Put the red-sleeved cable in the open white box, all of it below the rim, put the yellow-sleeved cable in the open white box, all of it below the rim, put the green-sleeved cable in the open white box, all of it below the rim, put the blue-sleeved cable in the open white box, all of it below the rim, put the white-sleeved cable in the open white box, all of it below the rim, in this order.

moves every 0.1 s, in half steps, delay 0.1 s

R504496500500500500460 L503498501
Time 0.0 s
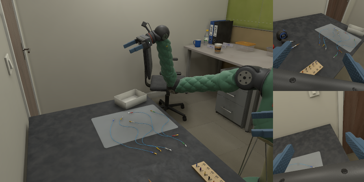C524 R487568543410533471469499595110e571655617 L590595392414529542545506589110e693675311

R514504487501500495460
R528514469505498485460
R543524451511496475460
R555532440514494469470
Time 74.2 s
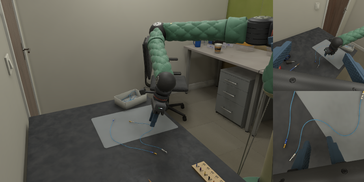C524 R518641460472596500497499600035e535553581 L590532392414529542545506589110e693612311

R519524394e457522386
R517528407
R513526432498498501500
R512520453
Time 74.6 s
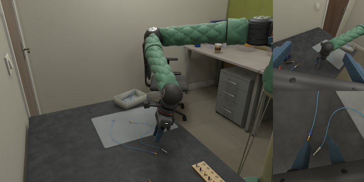C524 R521647440472596499495499600035e528558562 L590532392414529542545506589110e692612311

R507510480
R503502494
hold
hold
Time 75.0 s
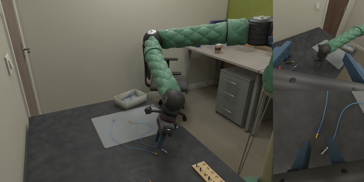C524 R521649437472596499494500600035e527559559 L590532392414529541545506589110e693612311

hold
hold
L503498501
R501496502
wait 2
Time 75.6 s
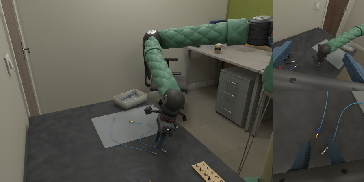C524 R521649437472596498494500600035e527559559 L590532392414529542545506589110e693612311

hold
R491508501500500500497
R479520500
R473528502500502500500
R475530501
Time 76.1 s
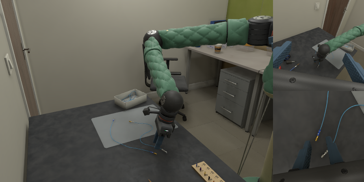C524 R518652437472596499494500600032e527561559 L590532392414529542545506589110e693612311

R484528500500502500500e497512483
R493524500
R499520498
R501516502
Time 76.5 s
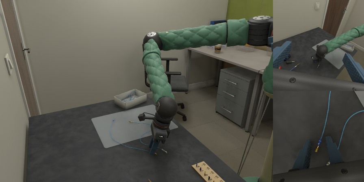C524 R515658437472596499496500600032e527563557 L590532392414529542545506589110e693612311

R501508502
hold
R503500501500500500497
hold
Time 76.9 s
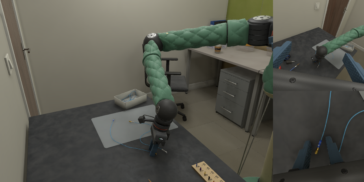C524 R515660437472596499496500600032e527563557 L590532392414529542545506589110e693612311

hold
R503500501500500500497
hold
R503500501500500500497
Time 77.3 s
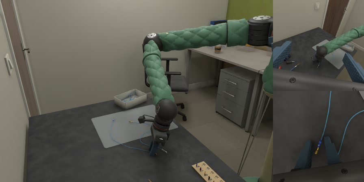C524 R515660437472596499496500600026e527563557 L590532392414529542545506589110e693612311

hold
R503500501500500500497
hold
R503500501500500500497
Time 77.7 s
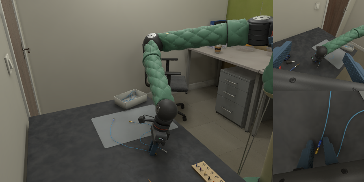C524 R515660437472596499496500600021e527563557 L590532392414529542545506589110e693612311

hold
R503500501500500500497
hold
R503500501500500500497
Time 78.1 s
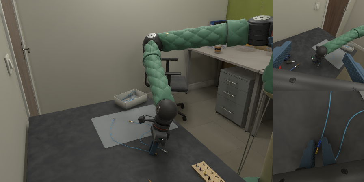C524 R515660437472596499496500600015e527563557 L590532392414529542545506589110e693612311

hold
R503500501500500500497
hold
R503502501500500500497
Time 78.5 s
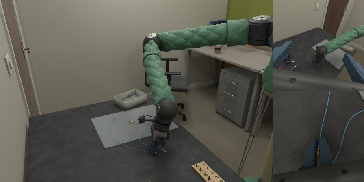C524 R515659438472596499496500600008e527563557 L590532392414529542545506589110e693612311

hold
hold
hold
hold
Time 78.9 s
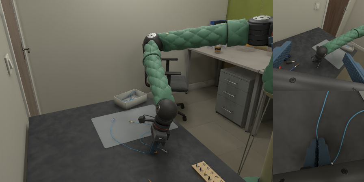C524 R515659437472596499496500600004e527563557 L590532392414529542545506589110e693612311

R501490502
R501476502
R498458504
R494448510501502502500
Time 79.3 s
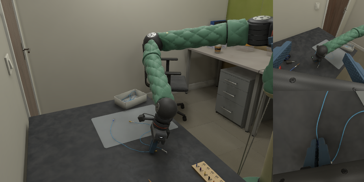C524 R514656438472596499496500600004e527562558 L590532392414529542545506589110e692612311

R488436519e500470512
R480430530501502502500
R469424541501504502500
R465422548
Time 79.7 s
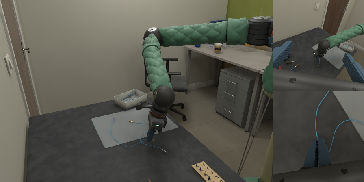C524 R510642444471596500498499600004e529555566 L590532392414529542545506589110e693612311

R460418554503504501500
R457418557503504501500e515466545
R456416560502504503500e516464544
R457416562502504503500e518466547
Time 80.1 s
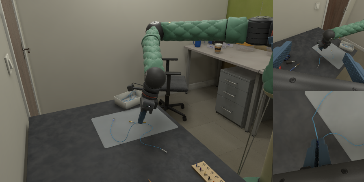C524 R501626456470595502500498600004e533547578 L590532392414529542545506589110e693612311

R456416563502504503500
R454418564503504501500
R455418566503504501500
R458420566502504503500
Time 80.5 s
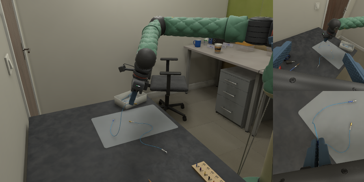C524 R491609469469595504503497600004e539542589 L590532392414529542545506589110e693612311

R459418565502504503500
R462420566502504503500
R461416569501504502500e522480534
R464418570501504502500e521482532
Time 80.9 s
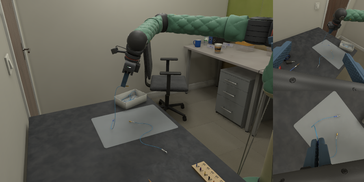C524 R482593484468594505506497600004e545539599 L590532392414529542545506589110e693612311

R466416569501504502500e520482526
R472416567503504501500
R476414570
R480410569501502502500
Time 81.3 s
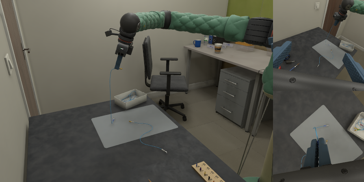C524 R475576498467594507508496600004e551536607 L590532392414529542545506589110e692612311

R489416569
R497414567
R506420557
R513428550
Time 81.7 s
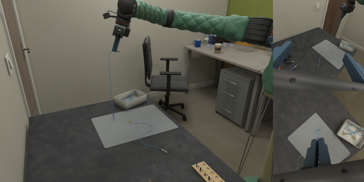C524 R474559512467594507509496600004e556535614 L590532392414529542545506589110e692613311

R519434549503500501500e514492515
R523440547e518490519
R528452556
R534460566
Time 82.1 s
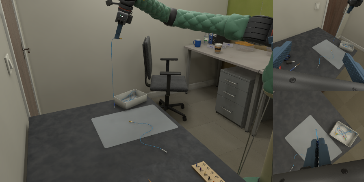C524 R478547523466594507509495600004e562535620 L590532392414529542545506589110e693613311

R535468577
R538476584
R542484587
R541490582
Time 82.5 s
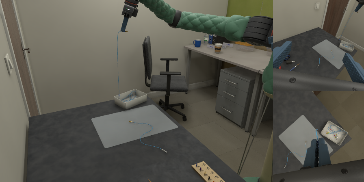C524 R485542540466594507509495600004e573540630 L590532392414529542545506589110e693613311

R537494571
R531498556
R526500545
R524502541
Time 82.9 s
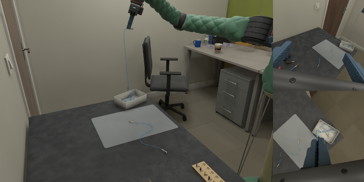C524 R492542553466594508509495600004e582545637 L590532392414529542545506589110e693613311

R521500536
R519500533
R514498520
hold
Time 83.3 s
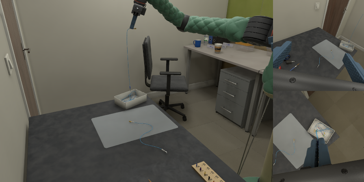C524 R495543560466594508509495600004e588547641 L590532392414529542545506589110e693613311

hold
hold
hold
hold
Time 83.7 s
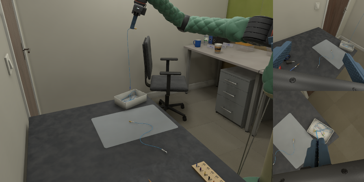C524 R495543559466594508509495599004e588547641 L590532392414529542545506589110e693613311

R508496498
hold
hold
hold
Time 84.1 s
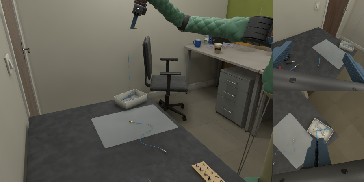C524 R495543559466594508509495599004e588547641 L590532392414529542545506589110e693613311

hold
hold
hold
hold
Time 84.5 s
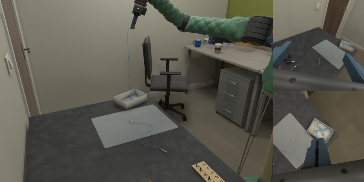C524 R495543559466594508509495599004e588547641 L590532392414529542545506589110e693613311

hold
hold
hold
hold
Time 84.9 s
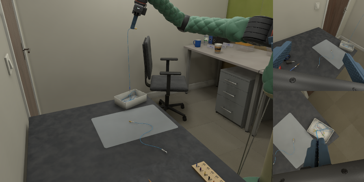C524 R495543559466594508509495599004e588547641 L590532392414529542545506589110e693613311

R502506496
R500518493
R496532489
R492542486
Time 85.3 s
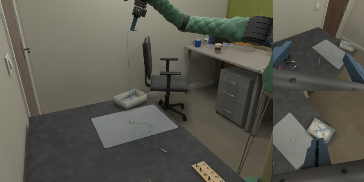C524 R495547558466594508509495599004e588547641 L590532392414529542545506589110e693613311

R490542483499500498500
R489540481
R489532481
R492524486
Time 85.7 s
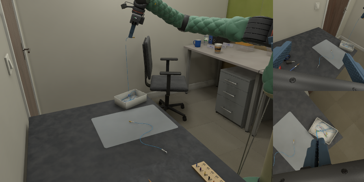C524 R492557554468594508509495599004e587547640 L590532392414529542545506589110e693613311

R499518494
R506518506
R516518519
R524518530
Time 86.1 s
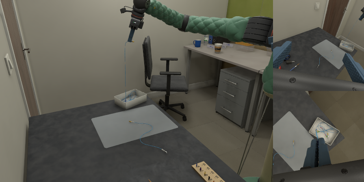C524 R492561555467594507509495600004e589548642 L590532392414529542545506589110e693613311

R535516540
R544516548e548522523
R551514556499500498500e557530527
R551514556
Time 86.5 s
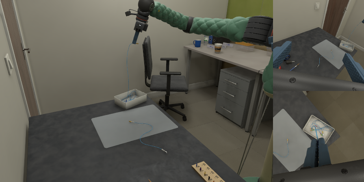C524 R500565565467594507508496600004e601553647 L590532392414529542545506589110e694612311

R546518554
R539520547
R524526533
R511532519e520510507
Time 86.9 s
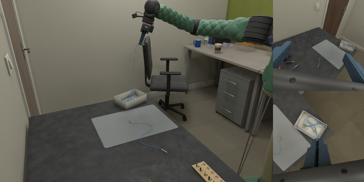C524 R507570575468594507509496600004e613557652 L590532392414529542545506589110e694613311

R499536505e502506499
R491540496
R484542484499500498500
R480544477
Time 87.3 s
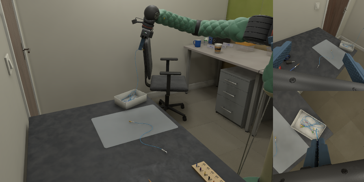C524 R505579574469595507509496600004e614557652 L590532392414529542545506589110e694612311

R475546468
R471550466e456488484
R467554464500500500500e449488481
R463556461e446484478
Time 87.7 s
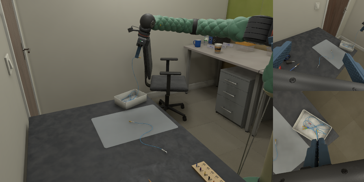C524 R498591568469595507508496600004e607555650 L590532392414529542545506589110e693613311

R463560461500500500500e445482477
R463560464500500500500e444482475
R462566467499500498500e443484473
R462568471
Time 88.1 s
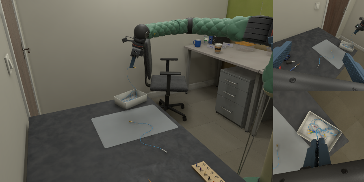C524 R490605560471595506509496600004e596551645 L590532392414529542545506589110e693613311

R461566477
R463568480500500500500
R468568484
R475568489499500498500
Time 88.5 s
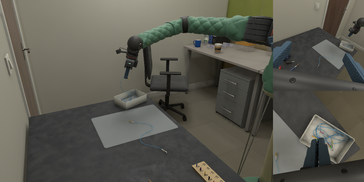C524 R481620556471596507509496600004e587549640 L590532392414529542545506589110e693612311

R483564491
R494560497
R506558503
R516552512500500500500
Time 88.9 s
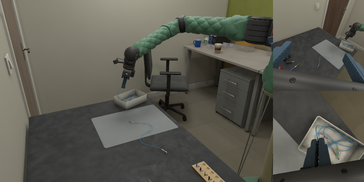C524 R479634555472596506509496600004e582548637 L590532392414529542545506589110e693612311

R525546520
R534544526
R542544536e524508514
R548546542499498498500e528512516
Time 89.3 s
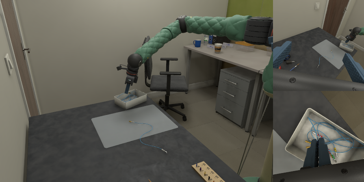C524 R485644560472596506509496600004e587549640 L590532392414529542545506589110e693612311

R551548547
R549546543500500500500
R539536535
R528524523
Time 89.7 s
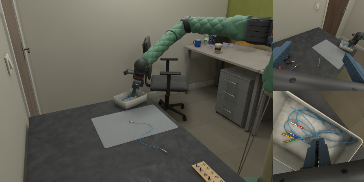C524 R494654569473596506508496600004e595550644 L590532392414529542545506589110e693612311

R516512512
hold
hold
hold
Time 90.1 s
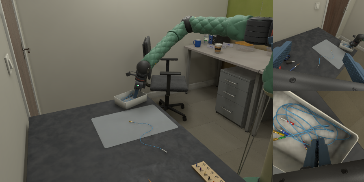C524 R496656571473596506508496600004e596550645 L590532392414529542545506589110e693613311

hold
hold
hold
hold
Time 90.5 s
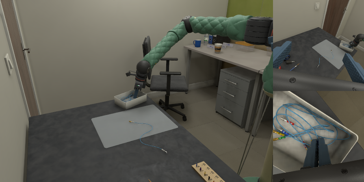C524 R496656571473596506508496600004e596550645 L590532392414529542545506589110e693613311

hold
hold
hold
hold
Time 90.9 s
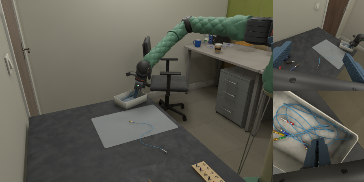C524 R496656571473596506508496600004e596550645 L590532392414529542545506589110e693613311

hold
hold
hold
hold
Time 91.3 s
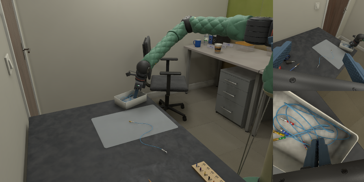C524 R496656571473596506508496600004e596550645 L590532392414529542545506589110e693613311

hold
hold
hold
hold
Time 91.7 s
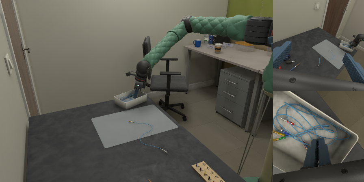C524 R496656571473596506508496600004e596550645 L590532392414529542545506589110e693613311

hold
hold
hold
hold
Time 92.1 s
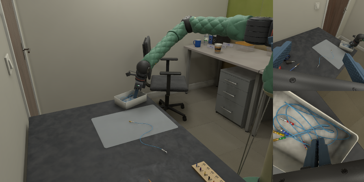C524 R496656571473596506508496600004e596550645 L590532392414529542545506589110e693613311

hold
hold
hold
hold
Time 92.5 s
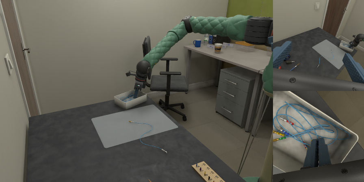C524 R496656571473596506508496600004e596550645 L590532392414529542545506589110e693613311

hold
hold
hold
hold
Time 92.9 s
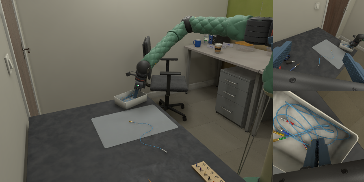C524 R496656571473596506508496600004e596550645 L590532392414529542545506589110e693613311

hold
hold
hold
hold
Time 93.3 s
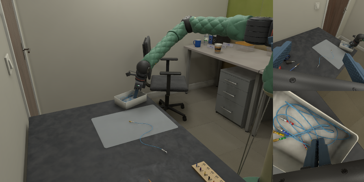C524 R496656571473596506508496600004e596550645 L590532392414529542545506589110e693613311

hold
hold
hold
hold
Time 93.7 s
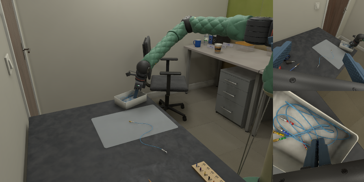C524 R496656571473596506508496600004e596550645 L590532392414529542545506589110e693613311

hold
hold
hold
hold
